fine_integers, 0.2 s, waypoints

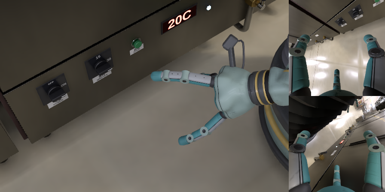R 338 -84 582, -20 89 -41, 84 37 39, 142, tips 0 -82 147, 71 41 147, -71 41 147. L 139 567 534, 67 54 -50, 42 -84 -34, 142, tips 0 82 147, 71 -41 147, -71 -41 147. Camera -202 855 1195, 48 -29 -82, -57 -82 -5
33822,-8390,58218,-9544,-19731,-11039,14210,0,-8180,14669,7067,4080,14675,-7068,4078,14675,13922,56692,53388,-23299,-3225,-11557,14210,0,8202,14656,7110,-4105,14652,-7111,-4105,14652

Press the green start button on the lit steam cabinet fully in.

33793,-8358,58207,-9544,-19731,-11039,14210,0,-8180,14669,7067,4080,14675,-7068,4078,14675,13878,56722,53396,-23299,-3225,-11557,14210,0,7802,14806,6910,-4005,14752,-6910,-4005,14752
